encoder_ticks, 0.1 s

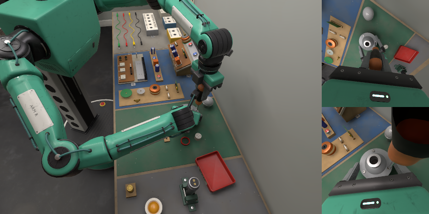R joints 67 36 -71 82 105 -63 -53, 674 -86 852, 2 70 -71, 100 -3 0, 98. L joints 108 -11 -114 41 121 -87 95, 709 -104 1007, 0 1 -100, 73 -68 -1, 29. Torso joints 560. Base. Camera 709 -579 1497, -19 59 -78, 95 32 0
2810,2454,1242,2982,3243,1335,1443,98,3273,1925,755,2519,3428,1061,3124,29,560,0,0,2048

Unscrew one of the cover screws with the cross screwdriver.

2810,2453,1243,2979,3244,1335,1441,88,3284,1923,726,2527,3458,1080,3462,0,561,0,0,2048
